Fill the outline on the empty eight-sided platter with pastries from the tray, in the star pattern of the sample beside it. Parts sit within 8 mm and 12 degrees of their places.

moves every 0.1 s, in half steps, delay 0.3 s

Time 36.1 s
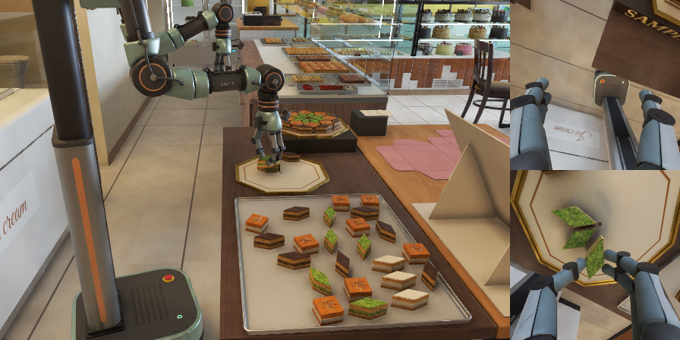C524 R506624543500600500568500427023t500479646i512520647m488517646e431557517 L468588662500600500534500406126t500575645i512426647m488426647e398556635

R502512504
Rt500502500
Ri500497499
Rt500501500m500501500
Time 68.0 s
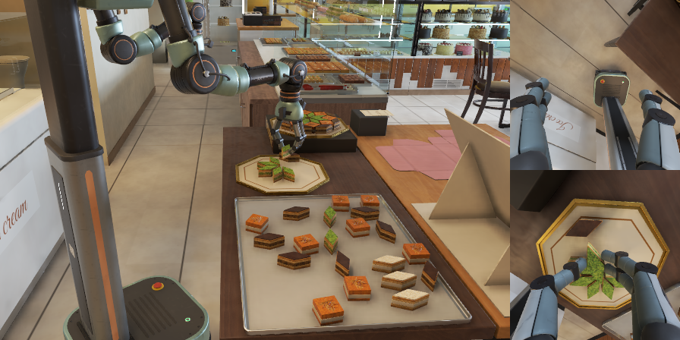C524 R523620562499600500581501441022t500480646i512517646m488520647e459555514 L441588665500600500562500422126t500575645i512426647m488426647e383556618

R497524495t500504499i500498500m500496499
R496514496t500506498i500496499m500494498
R496506497t500507498m500493498
Rt500505498
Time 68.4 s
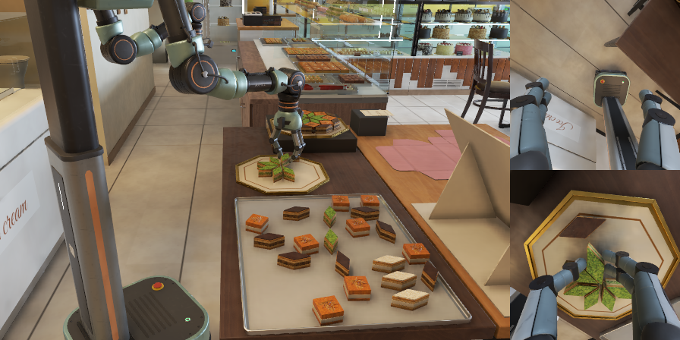C524 R522628561500600500583500444023t500479645i512518646m488520647e458556515 L441588665500600500562500422126t500575645i512426647m488426647e383556618

Rt500504499m500494499
Rt500503499i500501500m500495499
hold
Rt500502500m500496499
Rt500501500m500497499
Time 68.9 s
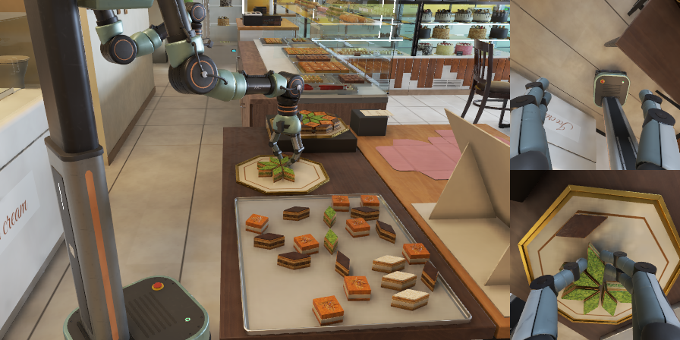C524 R522630560500600500583500444019t500481645i512515645m488520647e458556515 L441588665500600500562500422126t500575645i512426647m488426647e383556618

Ri500499500m500499500
R499498498t500499500i500501500m500501500
R499488498t500498500i500502500m500503500
R498474496t500496500i500504500m500504500
R500460496500498500500t500494500i500509501m500506500
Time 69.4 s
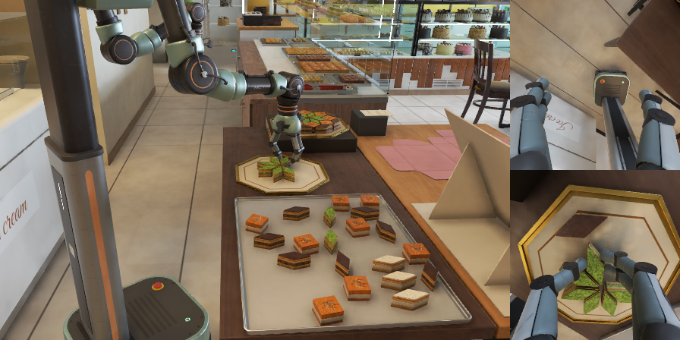C524 R521630560500600500583500444021t500480645i512515645m488520647e458556515 L441588665500600500562500422126t500575645i512426647m488426647e383556618

R504458480t500488500i500516501m500512500
R513466449t500489500m500510500
R521480418i500510500
R528488394501498502500i500505500
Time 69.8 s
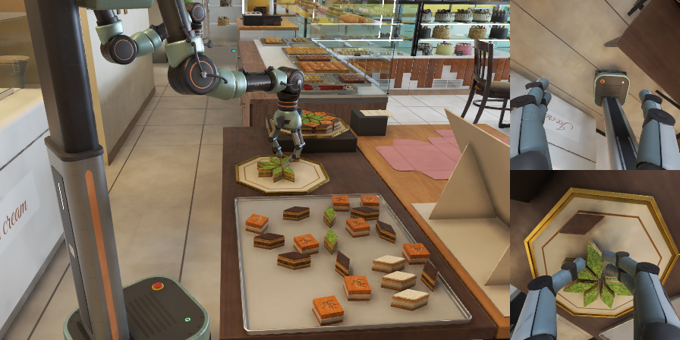C524 R522625560500600500583500445028t500476645i512519646m488524647e458556513 L441588665500600500562500422126t500575645i512426647m488426647e383556618

R530490386501496502500
R533490383
R533492383500498500500
R532496381
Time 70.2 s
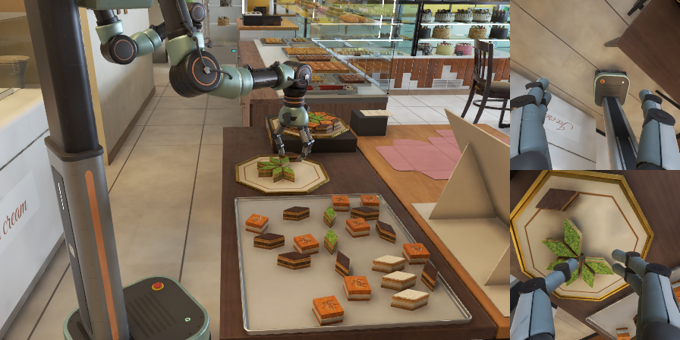C524 R526620545500600500584500446050t500466645i512533646m488534647e462552498 L441588665500600500562500422126t500575645i512426647m488426647e383556618

R530496385500498500500
R531498384500498500500
R531500384
R530502386500498500500
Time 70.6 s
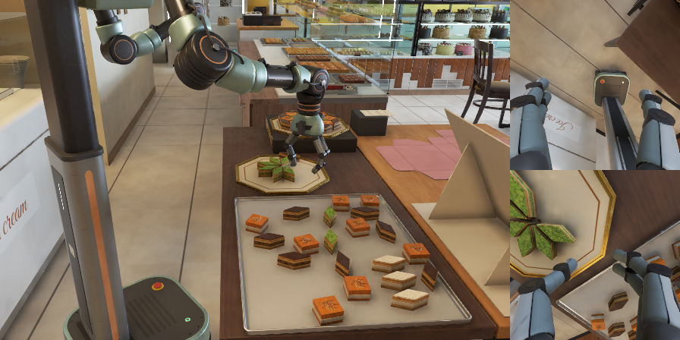C524 R532618519500600500585500447051t500465645i512534646m488534647e469539476 L441588665500600500562500422126t500575645i512426647m488426647e383556618

R530502386499496498500
R525506403
R519506426
R508504462
